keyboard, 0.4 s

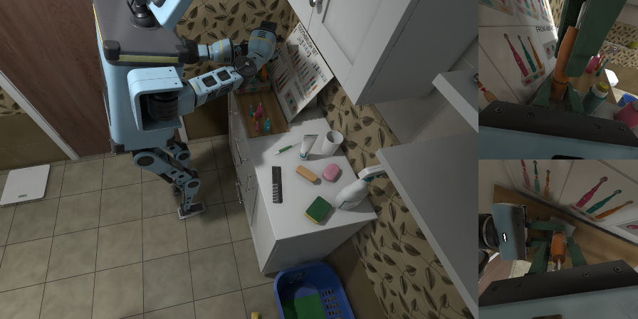R 143 856 1110, 2 100 1, 75 -1 -67, 35. L 144 913 1110, 45 21 -87, -89 1 -46, 27. Base. Camera 974, 1 84 55, 100 -1 0

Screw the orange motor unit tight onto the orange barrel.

R> k1 q47 L> x27
